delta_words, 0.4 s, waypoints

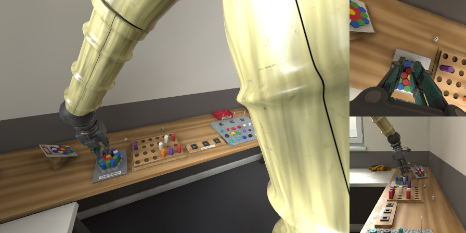R -310 415 405, -10 95 28, 95 0 32, 23. Camera 511, 0 53 85, 100 0 0

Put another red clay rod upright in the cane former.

R right 138 up 7 away 31 open 4
